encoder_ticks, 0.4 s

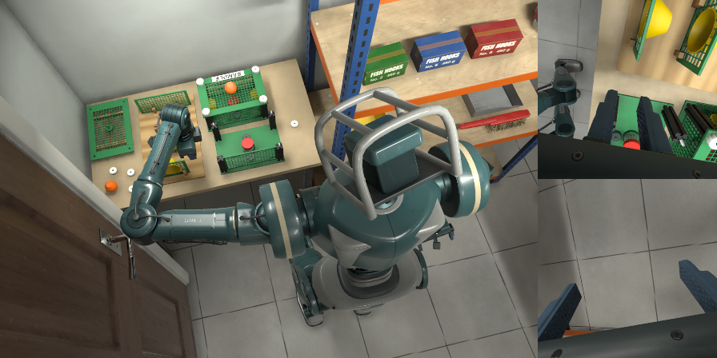R joints 22 34 -124 57 -131 32 -110, 56 -375 435, -29 -25 -92, -7 97 -24, 110. L joints 89 81 -90 108 89 -89 -65, 394 414 954, 0 0 -100, 100 -3 0, 24. Torso joints 396. Base. Camera -281 261 2205, 39 -4 -92, -22 -97 -5
2300,2432,641,2691,559,2412,798,110,3060,2971,1019,3276,3066,1041,1307,24,396,0,0,2048

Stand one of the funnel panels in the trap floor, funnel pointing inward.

2300,2432,641,2691,559,2412,797,110,3055,3002,1048,3125,3071,1018,1119,24,396,0,0,2048
